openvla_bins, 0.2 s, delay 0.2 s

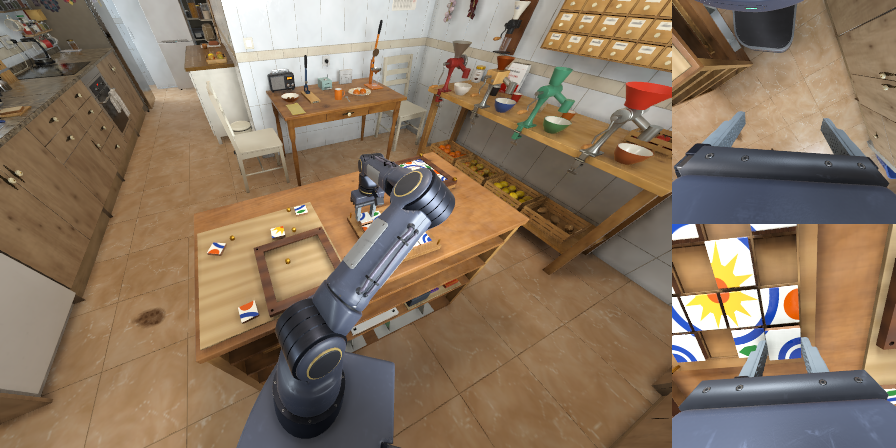R 111 -33 864, 0 68 73, -93 27 -25, 48. L -462 362 131, 0 68 73, -20 72 -67, 110. Base. Head -79 47. Camera 667, 0 -68 -73

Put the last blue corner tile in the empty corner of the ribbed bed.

128 129 129 128 128 128 146 128 128 128 128 128 128 255 128 128 128 128 128
